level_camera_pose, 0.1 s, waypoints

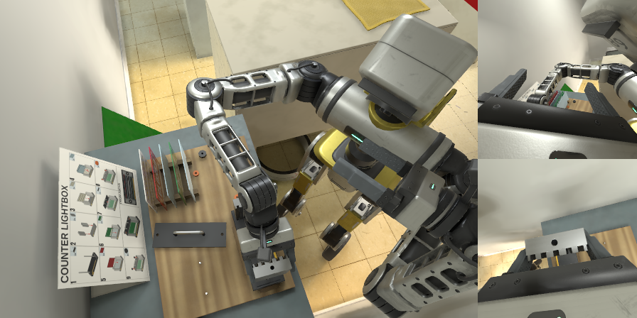R 55 701 79, 16 80 -58, -97 1 -25, 82. L 176 414 217, -72 6 69, 61 53 59, 110. Base. Camera 1845, -2 89 46, 100 3 0
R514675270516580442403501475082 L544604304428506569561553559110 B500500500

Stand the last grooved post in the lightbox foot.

R515677270518580442404502473072
